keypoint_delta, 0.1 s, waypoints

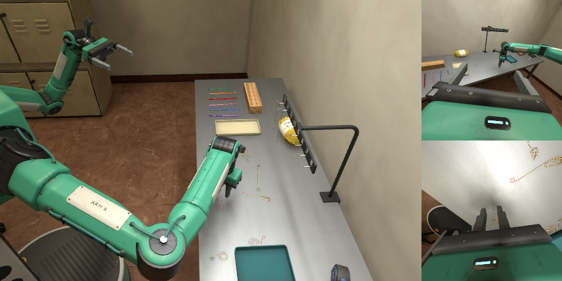R 46 830 666, 1 100 2, 87 0 -50, 25. L -337 509 1018, 86 17 -48, -49 1 -87, 110. Camera 865, 0 66 75, 100 0 0

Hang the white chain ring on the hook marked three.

R498501499500500501500500501 L500500500501500500501500500
